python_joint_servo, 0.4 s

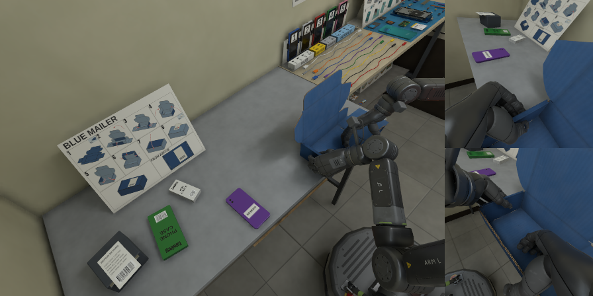R joints 33 38 -52 108 59 -64 28, 372 -64 836, -37 26 -89, 83 53 -19, 70, tips 15 4 124, 21 89 125, 4 89 125, -16 95 122, -27 90 109. L joints 11 7 -42 108 -34 -93 130, 451 96 844, 64 -25 -72, -23 -96 13, 6, tips 17 -30 124, 21 -53 125, 3 -51 126, -13 -48 121, -28 -49 109. Torso joints 338. Base. Camera 177 598 1575, 57 -31 -76, -62 -78 -14
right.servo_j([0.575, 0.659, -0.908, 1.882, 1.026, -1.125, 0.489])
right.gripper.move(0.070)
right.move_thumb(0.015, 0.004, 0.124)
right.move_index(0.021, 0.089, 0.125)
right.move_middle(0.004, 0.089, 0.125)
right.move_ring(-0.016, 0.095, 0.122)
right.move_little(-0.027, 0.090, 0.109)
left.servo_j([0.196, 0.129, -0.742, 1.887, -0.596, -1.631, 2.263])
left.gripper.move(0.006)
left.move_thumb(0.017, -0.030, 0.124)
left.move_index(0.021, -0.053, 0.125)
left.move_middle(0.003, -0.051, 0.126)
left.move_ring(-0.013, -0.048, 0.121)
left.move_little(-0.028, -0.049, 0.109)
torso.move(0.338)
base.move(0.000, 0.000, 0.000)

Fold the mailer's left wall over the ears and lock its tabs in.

right.servo_j([0.602, 0.676, -0.953, 2.032, 0.788, -1.151, 0.552])
right.move_thumb(0.015, 0.005, 0.125)
right.move_middle(0.004, 0.088, 0.125)
right.move_ring(-0.013, 0.091, 0.122)
right.move_little(-0.027, 0.092, 0.109)
left.servo_j([0.193, 0.127, -0.740, 1.886, -0.592, -1.623, 2.268])
left.gripper.move(0.000)
left.move_thumb(0.019, -0.038, 0.122)
left.move_index(0.021, -0.051, 0.125)
left.move_middle(0.004, -0.044, 0.123)
left.move_ring(-0.012, -0.048, 0.121)
left.move_little(-0.028, -0.050, 0.109)
